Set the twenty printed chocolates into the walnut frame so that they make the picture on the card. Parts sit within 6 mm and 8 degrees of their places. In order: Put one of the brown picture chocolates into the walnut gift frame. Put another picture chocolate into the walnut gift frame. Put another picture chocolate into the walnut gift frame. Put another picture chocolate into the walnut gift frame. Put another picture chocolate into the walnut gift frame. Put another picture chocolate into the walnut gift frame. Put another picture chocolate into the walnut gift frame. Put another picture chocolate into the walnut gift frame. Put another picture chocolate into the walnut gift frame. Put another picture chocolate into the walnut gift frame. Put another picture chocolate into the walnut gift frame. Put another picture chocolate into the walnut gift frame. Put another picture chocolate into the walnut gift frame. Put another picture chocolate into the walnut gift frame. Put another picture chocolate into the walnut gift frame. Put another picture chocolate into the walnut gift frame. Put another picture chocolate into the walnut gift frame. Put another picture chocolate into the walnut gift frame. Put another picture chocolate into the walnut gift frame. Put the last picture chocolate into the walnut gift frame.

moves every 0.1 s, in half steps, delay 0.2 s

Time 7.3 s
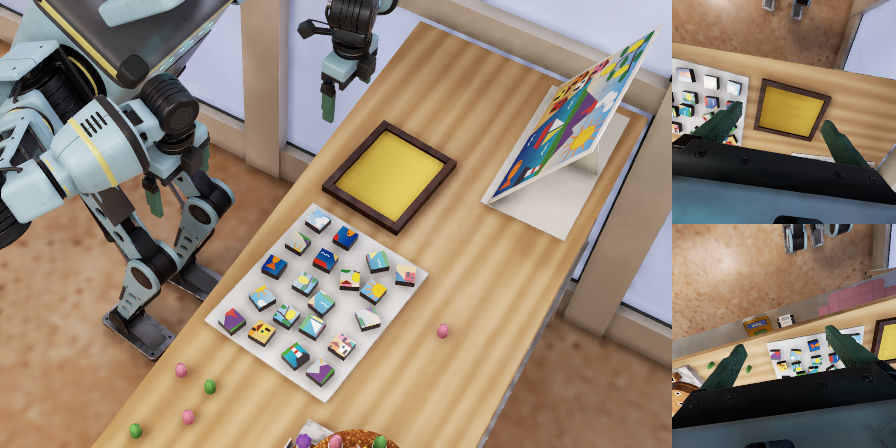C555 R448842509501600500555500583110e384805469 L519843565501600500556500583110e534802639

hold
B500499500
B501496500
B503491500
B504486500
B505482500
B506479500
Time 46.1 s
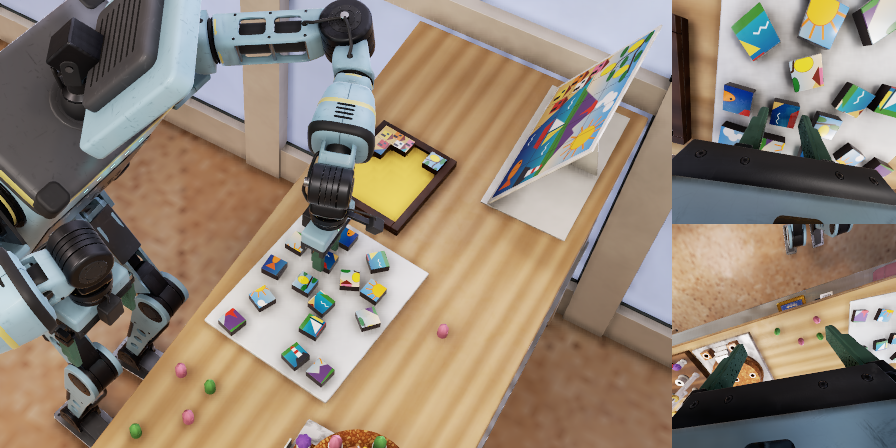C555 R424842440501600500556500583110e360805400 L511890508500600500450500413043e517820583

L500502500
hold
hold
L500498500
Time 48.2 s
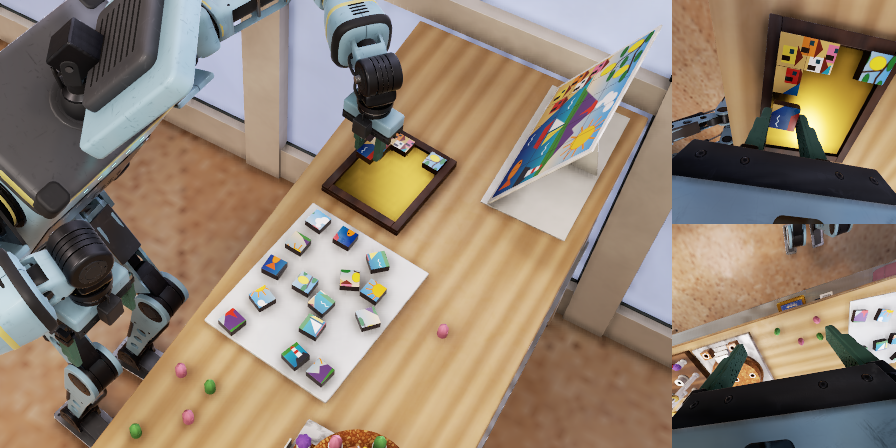C555 R424842440501600500556500583110e361805400 L532884568500600500579500439035e498827637

L500500500500500500500
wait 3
L500506500
L500514500
L500520500500498500500
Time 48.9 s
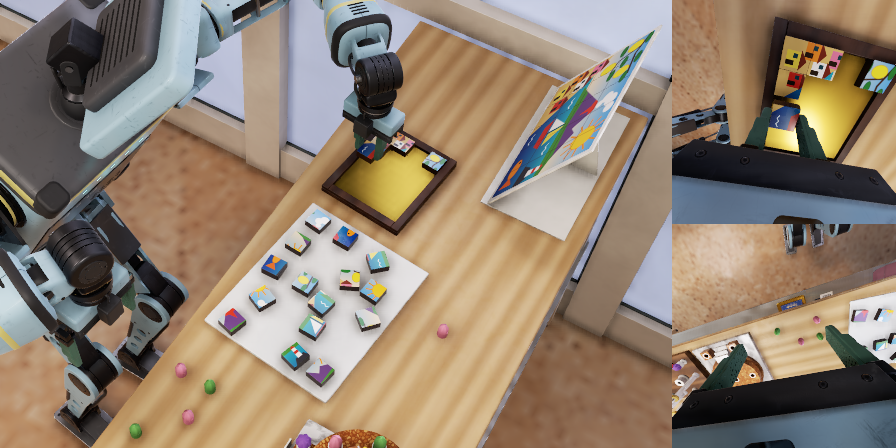C555 R424842440501600500556500583110e361805400 L532884568500600500581500441035e498828637

L502522500
L500520504
L500514508
L500508506
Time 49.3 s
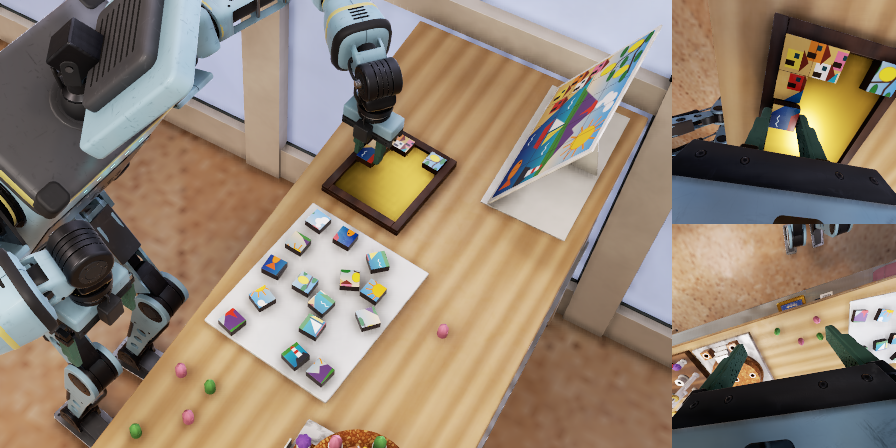C555 R424842440501600500556500583110e361805400 L532888568500600500581500442035e498829637

L500504502500500500510
L500502502500500500508
hold
L500500500
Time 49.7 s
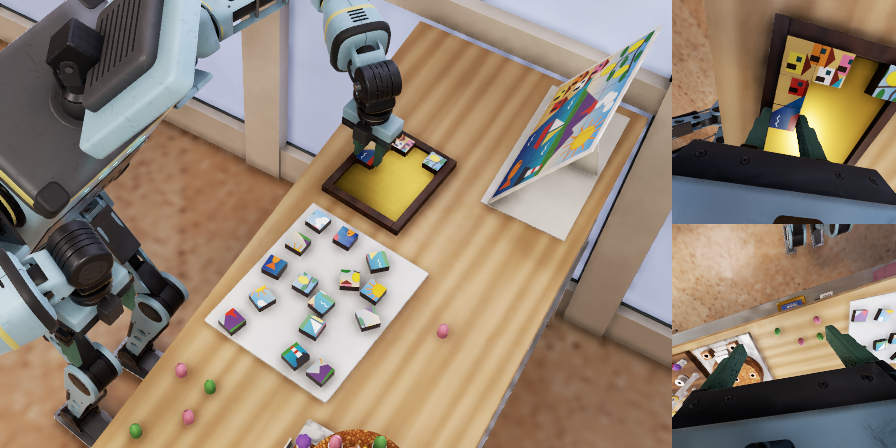C555 R424842440501600500556500583110e361805400 L532890569500600500581500442035e497829638

L500498498
L500488498
L496476496
L482462474500502500500e508482486
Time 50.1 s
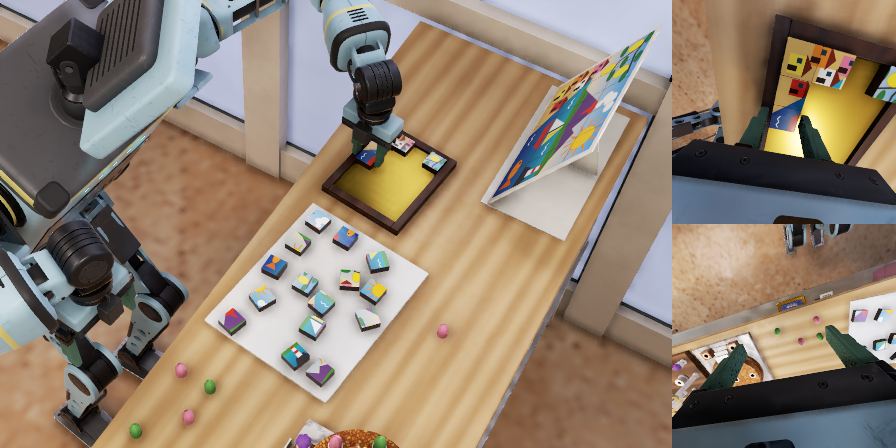C555 R424842440501600500556500583110e361805400 L532890569500600500581500442043e497829638

L462456446502506500500e522472468
L442468416502522500500e536468450
L428486396500540500500e546470426
L422496386500558500500e550464408
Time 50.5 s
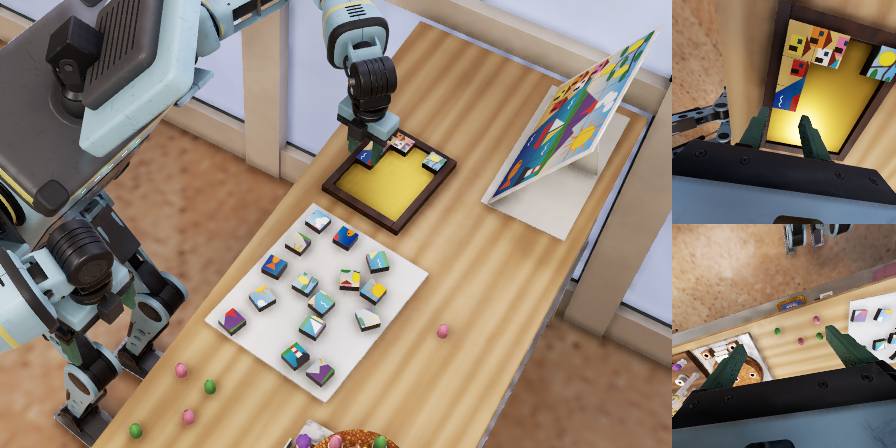C555 R424842440501600500556500583110e361805400 L528883563500600500580500440043e500826635

L419500384500570502500e548466396
L419500384498576502500e541474384
L422500386498578502500e533478378
L424502392498578500500e523482374
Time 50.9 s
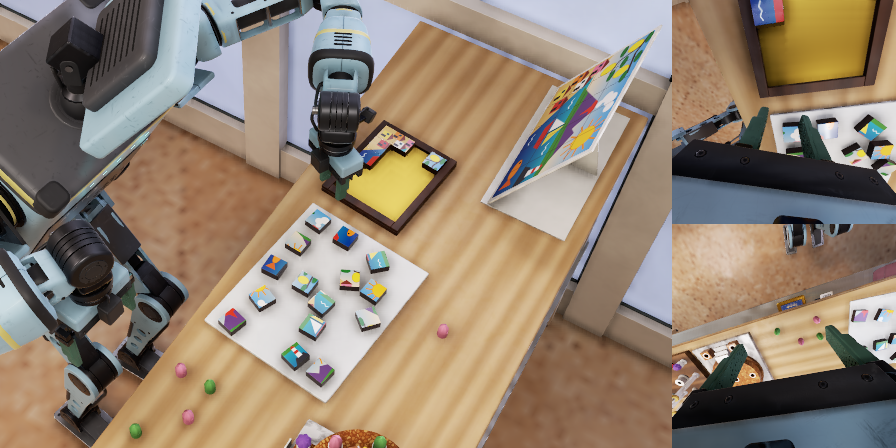C555 R424842440501600500556500583110e361806400 L512881539500600501550501413043e510818615

L430504398498576500500e513490378
L440510412498572502500e506500394
L452516430498564502500e502508418
L468520452498550502500e500510444
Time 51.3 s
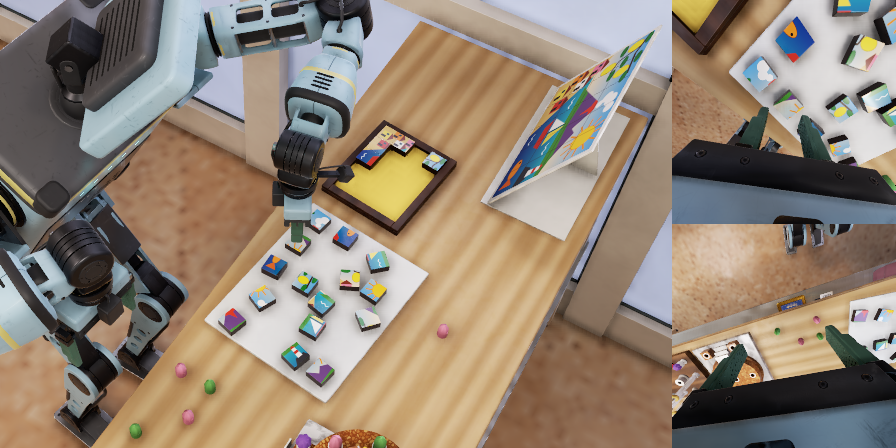C555 R424842440501600500556500583110e361805400 L496881516501600501494501400043e516814589

L480520470498534500500
L490514486500520500500
L496506494500510500500
hold
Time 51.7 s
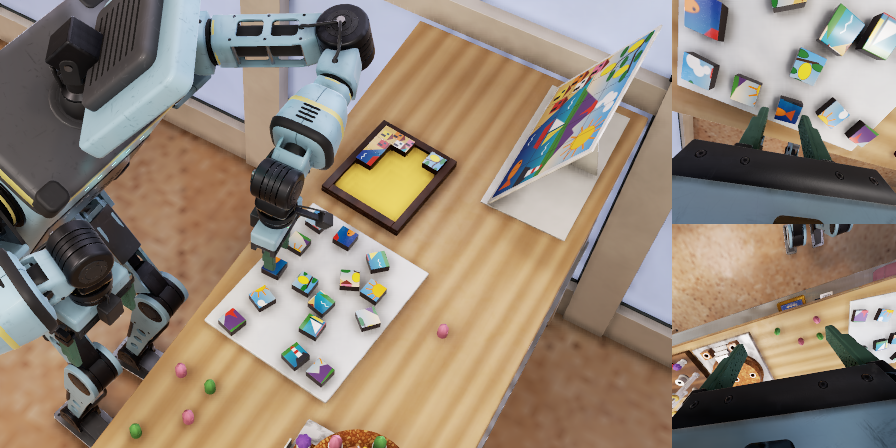C555 R424842440501600500556500583110e361805400 L488885504500600500457500410043e516816574

hold
hold
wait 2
L500510500
L500518500
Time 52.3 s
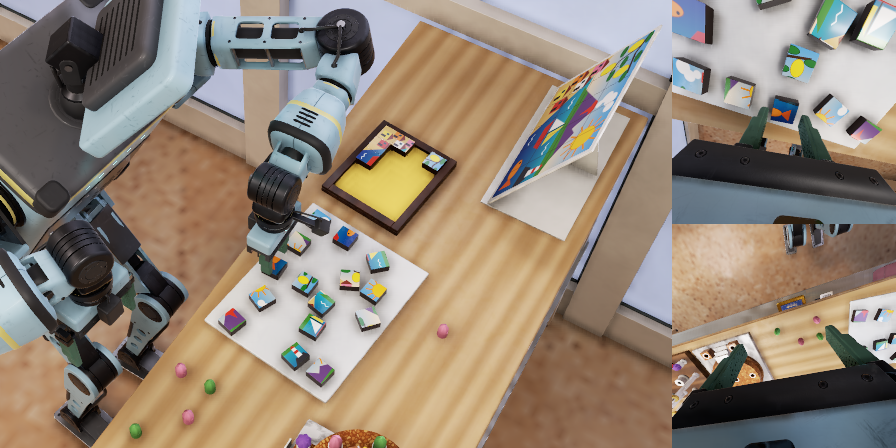C555 R424842440501600500556500583110e361805400 L488886503500600500453500412043e516817573

L500522500
L500520498
L500512500
L500506500500500500488
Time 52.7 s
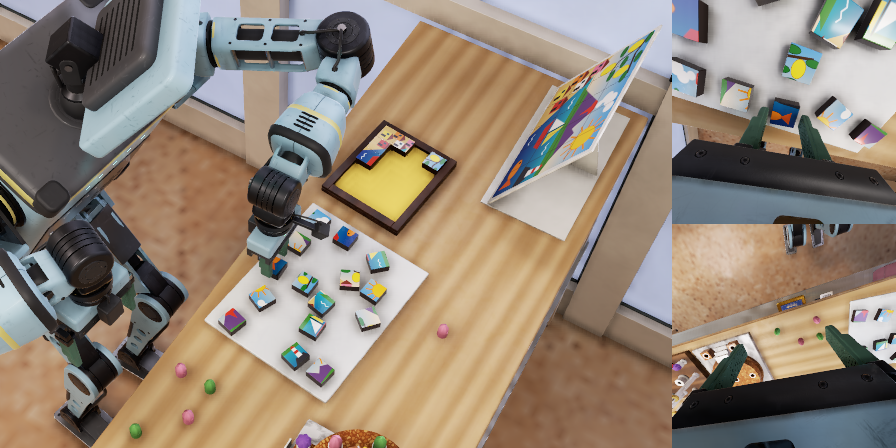C555 R424842440501600500556500583110e361805400 L488889503500600500453500412043e517818573

hold
hold
hold
L500498500
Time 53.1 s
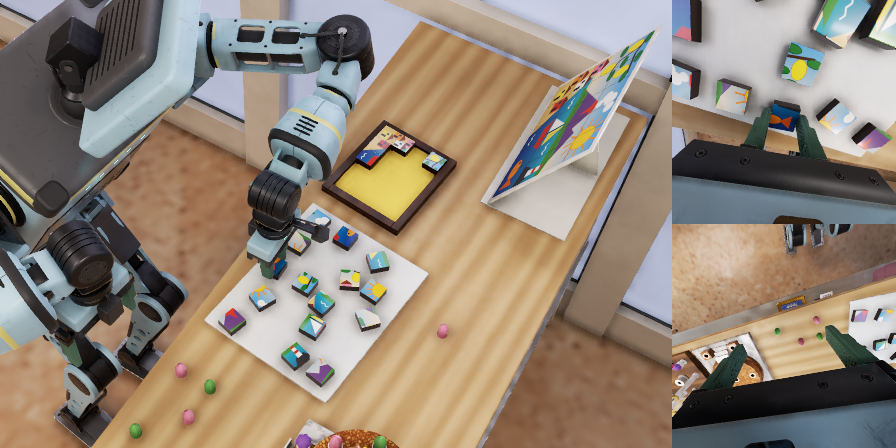C555 R424842440501600500556500583110e361805400 L488891503500600500453500412036e517820572

L500490500
L504476504
L516458522
L530448544
L550462574500502500500
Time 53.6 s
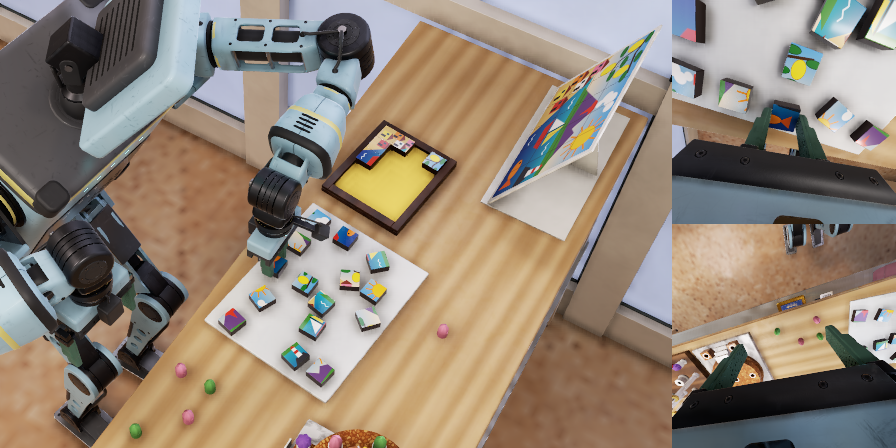C555 R424842440501600500556500583110e361805400 L488889504500600500453500412035e517818573

L568482598500504500500e495500620
L576496610500506500500e487514634
L574500610500508500500e477522628
L572502604502510500500e470524614
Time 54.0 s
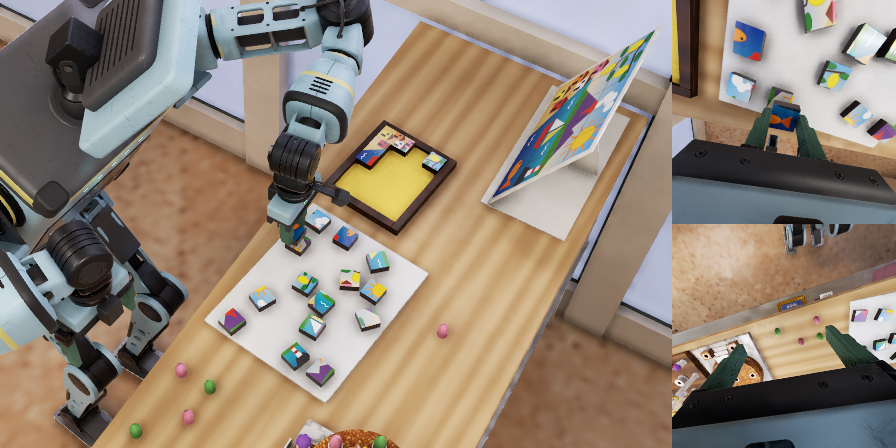C555 R424842440501600500556499583110e361805400 L498881519500600500451500413035e516816593

L566502596502510500500e466524598
L556504582500508500500e466520578
L546512568500506500500e470518560
L534514548502506498500
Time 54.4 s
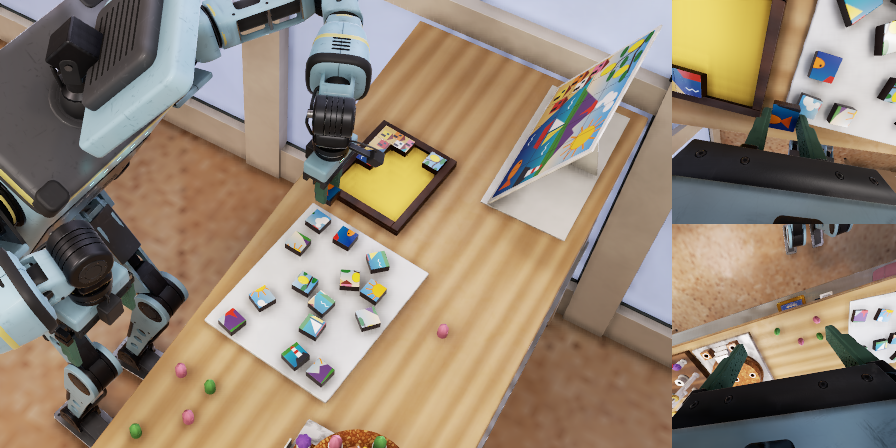C555 R424842440501600500556499583110e360805400 L513881542500600500446500416035e509821618

L522514530
L510510516500502500500
L504506506
L502502502
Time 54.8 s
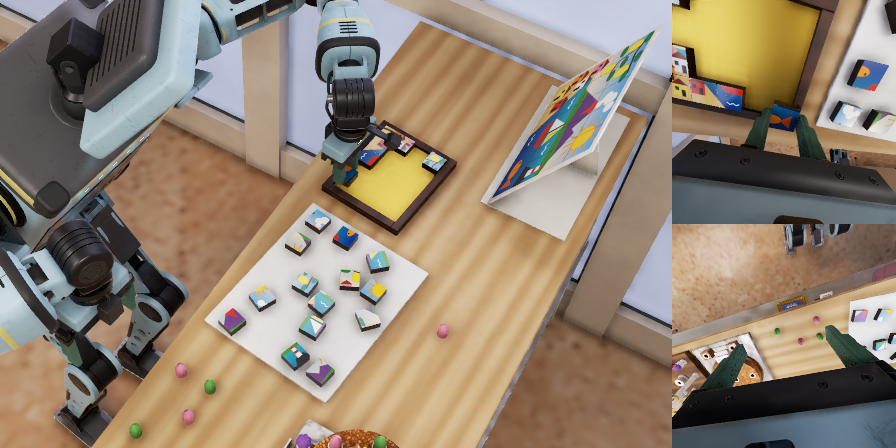C555 R424842440501600500556500583110e361805400 L521884553500600500442500418035e504825628

hold
hold
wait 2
L500506498
L500512498
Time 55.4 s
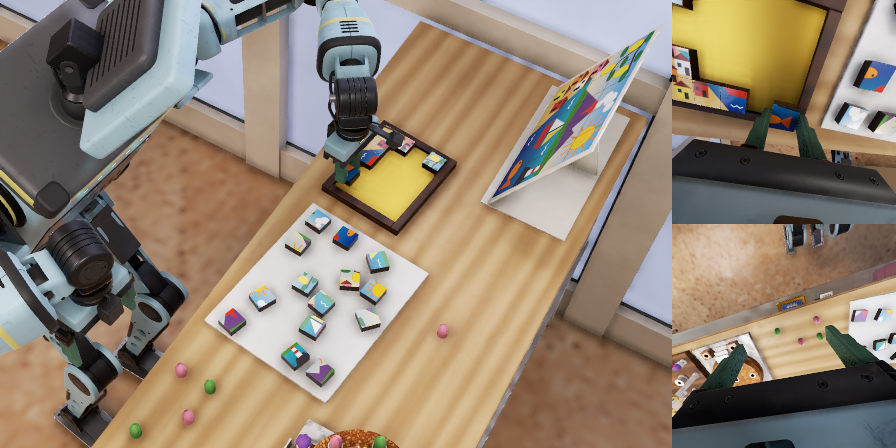C555 R424842440501600500556500583110e361805400 L521884554500600500442500419035e504825629

L500520500
L500522500
L496520500
L494514498
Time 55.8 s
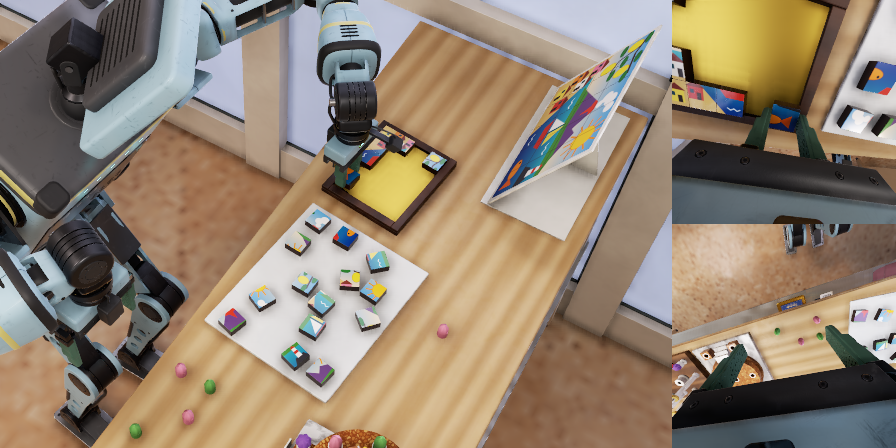C555 R424842440501600500556500583110e361805400 L521888554500600500442500419035e504826629

L496508498
L498504500500500500510
L498502500500500500508
hold
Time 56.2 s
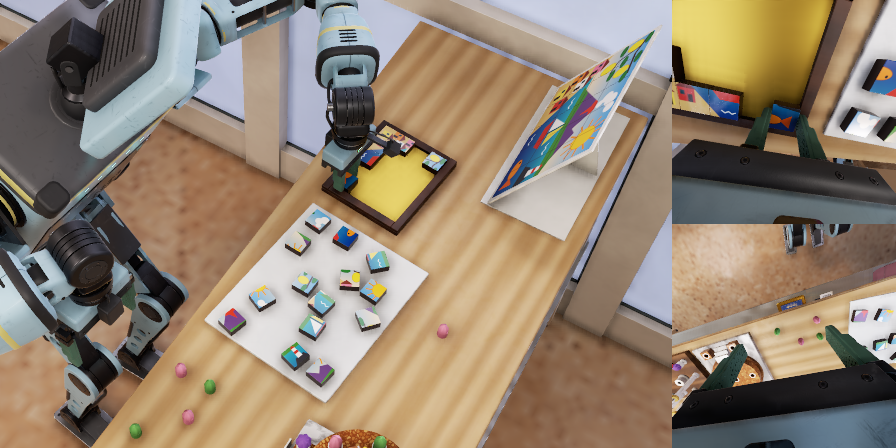C555 R424842440501600500556500583110e361805400 L521890554500600500442500419036e504827628

hold
L500498500
L500494500
L500486498
L500470490500502500500
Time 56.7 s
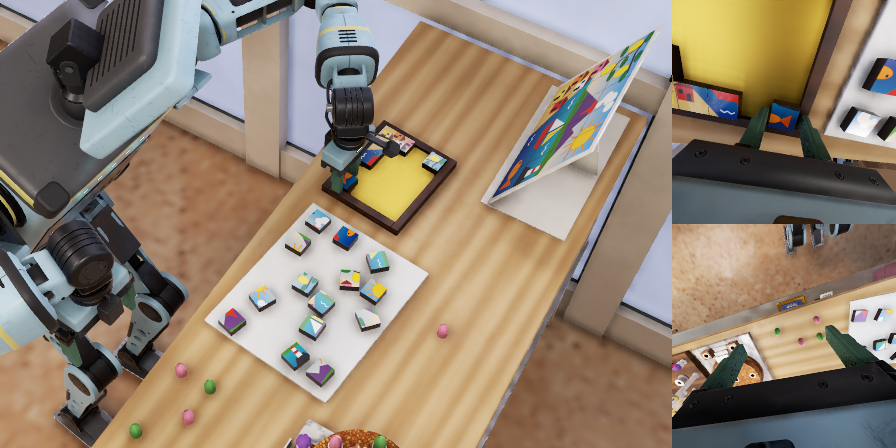C555 R424842440501600500556500583110e361805400 L521890554500600500442500419043e504827629

L500460476500508500500
L500464454500530500500
L500476434500554500500e530476438
L500488424500578500500e532478428
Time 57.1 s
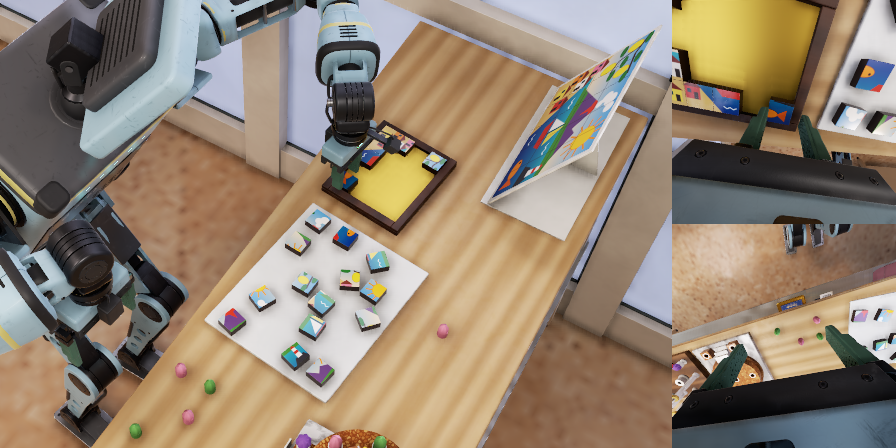C555 R424842440501600500556500583110e361805400 L521885551500600500440500420043e505825627

L500496424500594500500e528482428
L498504426500602502500e526494428
L498510432498602502500e520500436
L500516444498596500500e514500448
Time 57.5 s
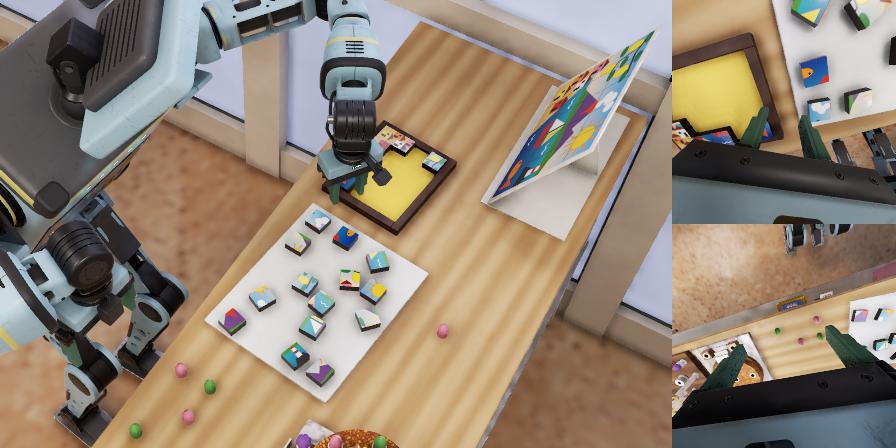C555 R424842440501600500556500583110e361805400 L521881536500600500407500463043e512821612

L500520458498584500500
L500514468498566500500
L500512480500548500500
L500508490500528500500
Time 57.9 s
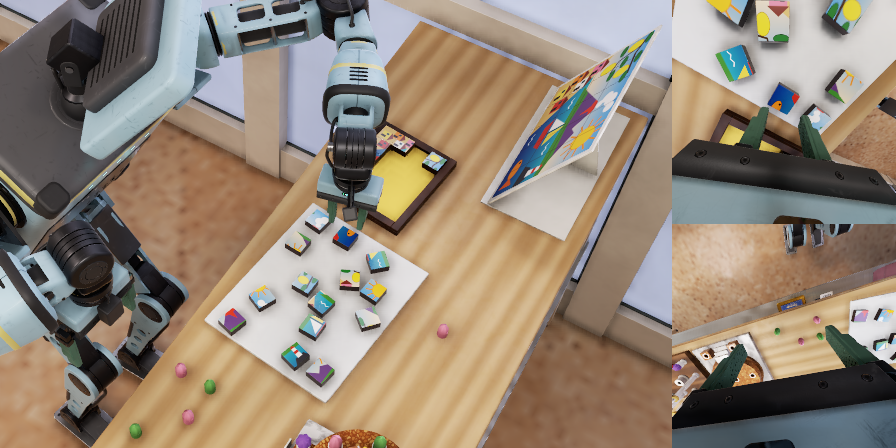C555 R424842440501600500556500583110e361806400 L521884523500600500406500533043e516821600

L500504496500512500500
L500502500
hold
hold
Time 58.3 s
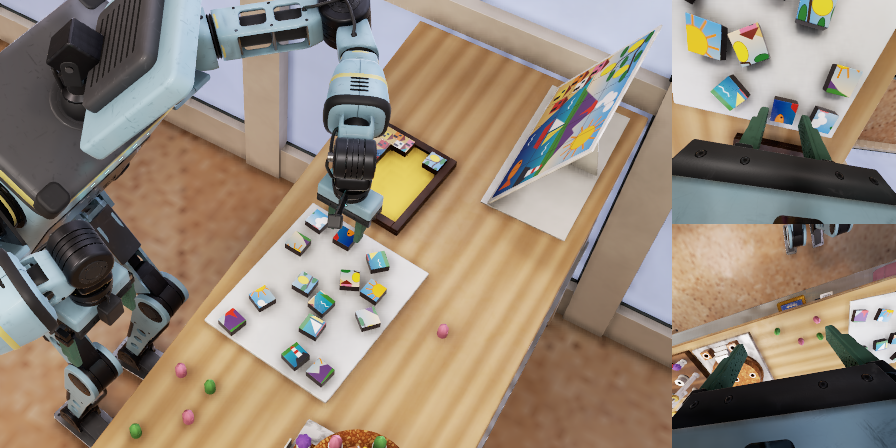C555 R424842440501600500556500583110e361805400 L521886520500600500417500555043e517822597

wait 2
L500508502
L502516502500502500500
L502522502
L500520500
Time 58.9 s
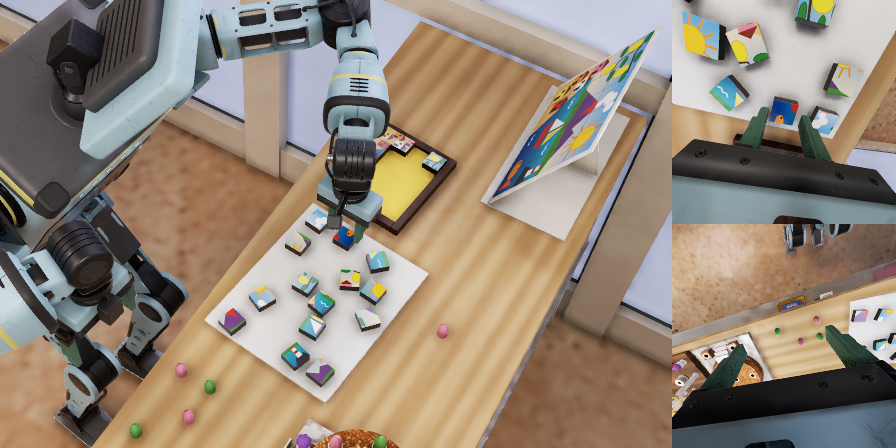C555 R424842440501600500556500583110e361806400 L521887521500600500417500555043e517823597

L500514500
L500506500498500500488
hold
hold
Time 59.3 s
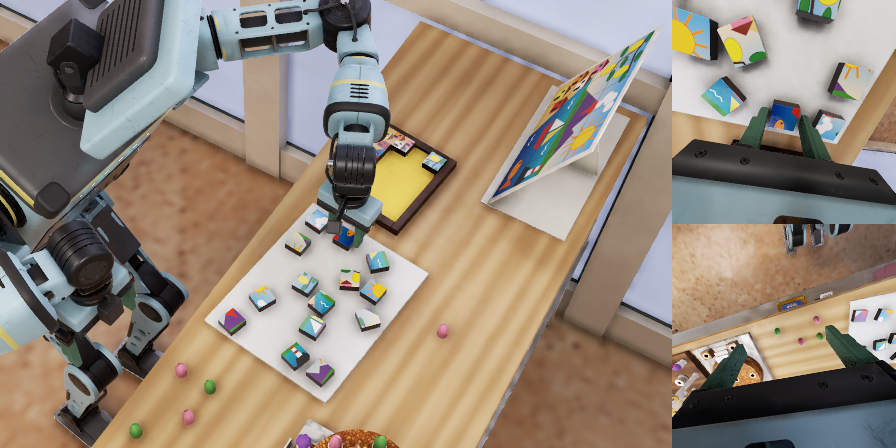C555 R424842440501600500556500583110e361806400 L521891521500600500417500556043e517825597

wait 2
L500496500
L500490500
L500480500500498500500
L500472502500492500500
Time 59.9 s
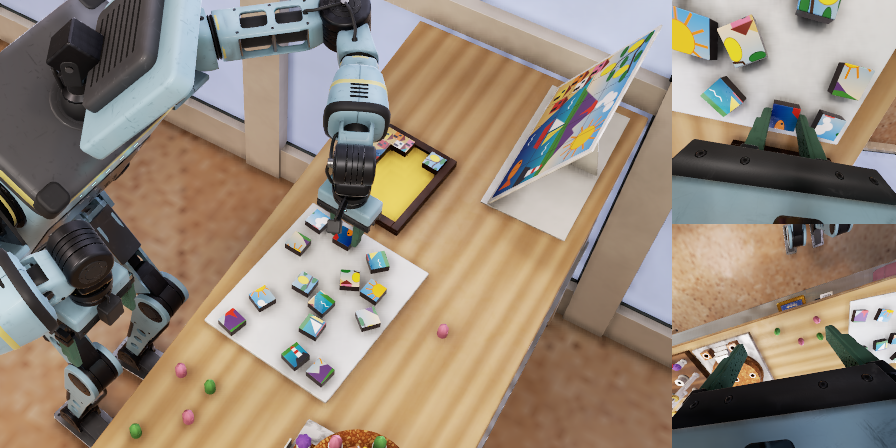C555 R424842440501600500556500583110e361806400 L521891521500600500417500556035e517825597

L502466510500474500500
L504468522502452500500e492480518
L506476532502432500500e492484528
L506484540500418500500e490492536
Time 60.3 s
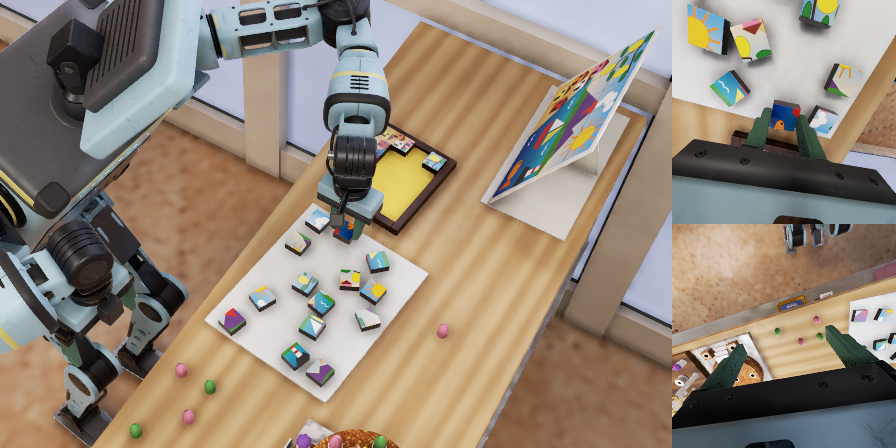C555 R424842440501600500556500583110e361806400 L521885522500600500412500548035e516823599

L508490544500410500500e488496542
L508494546502408500500
L506496546502408500500
L508496544502408498500
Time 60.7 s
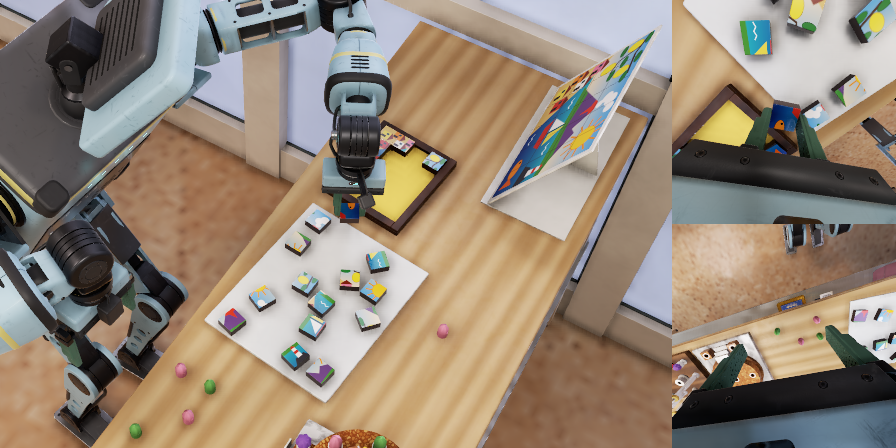C555 R424842440501600500556500583110e361805400 L522881530500600499400500491035e514820606

L508500544502406500500
L506500544500406500500e482500542
L508500546500408500500
L508500546502408500500
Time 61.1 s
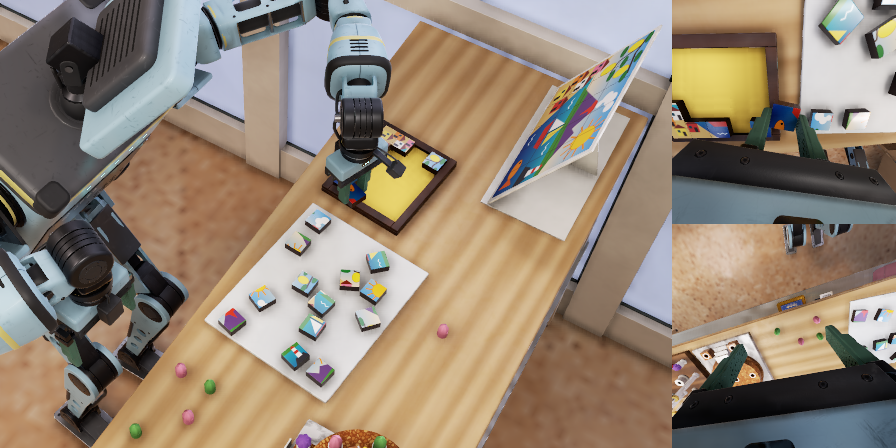C555 R424842440501600500556500583110e361805400 L524881540500600500430500429035e511822616

L506504544502408500500
L508504542502408500500
L508506542502408500500e480506534
L506508538502410500500e480504534
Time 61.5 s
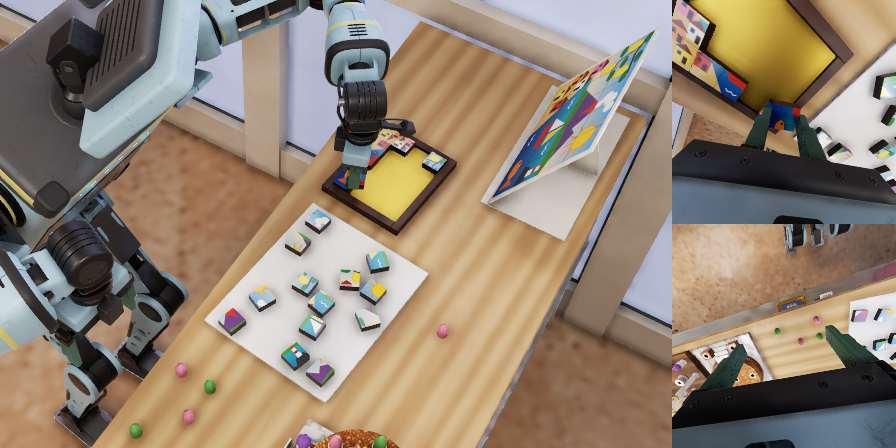C555 R424842440501600500556500583110e361805400 L525881550500600500492500400035e506823624

L504510532502416498500
L504510526502424500500
L504508518500442500500
L502506512500460500500
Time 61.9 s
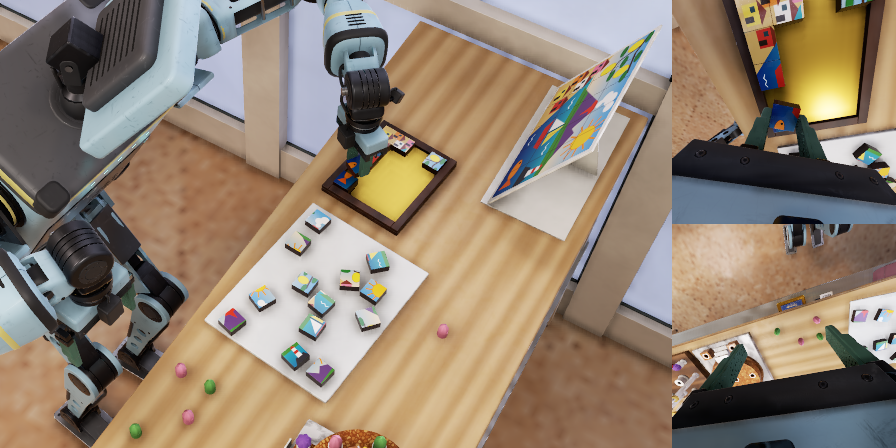C555 R424842440501600500556500583110e361805400 L526883558500600500556500417035e502825631

L500504506500476500500
L500502502500488500500
hold
hold
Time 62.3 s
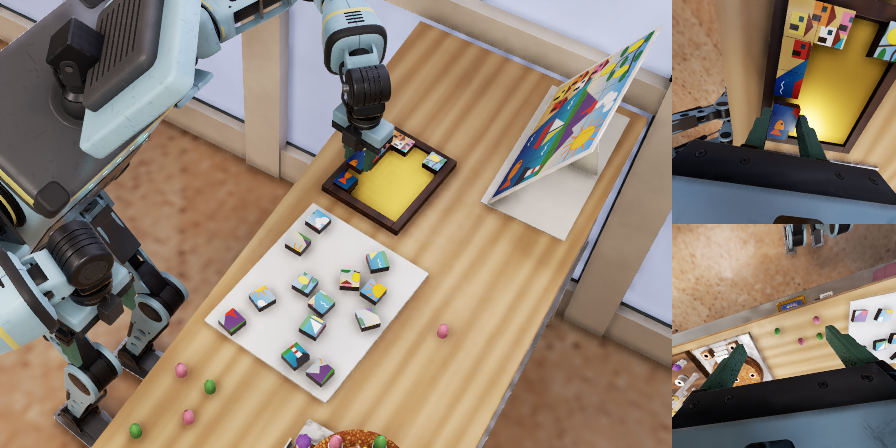C555 R424842440501600500556500583110e361805400 L527884561500600500580500440035e501826633

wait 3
L500508500
L500514498500502500500
L500520498
L500524500
